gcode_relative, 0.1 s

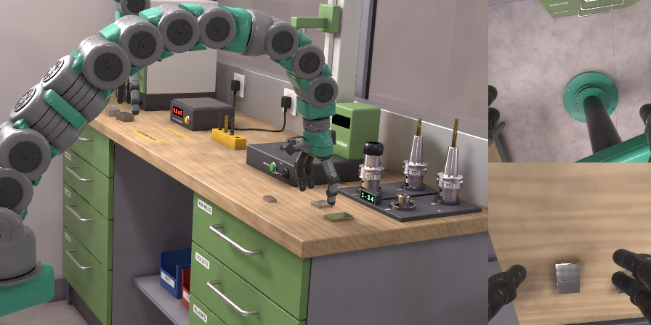R 679 -521 974, 18 0 -98, 34 94 6, 79, tips 0 -49 146, 12 48 147, -12 47 147. L 531 -54 1114, 0 0 -100, -52 -85 0, 126, tips 0 75 145, 12 -74 147, -12 -74 147. Camera -766 -1522 1460, 74 63 -24, 66 -75 5

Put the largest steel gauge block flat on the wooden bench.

T1 G91 G1 X-15.1 Y5.8 Z10.3 A0.0 B0.0 C0.0 S79.1
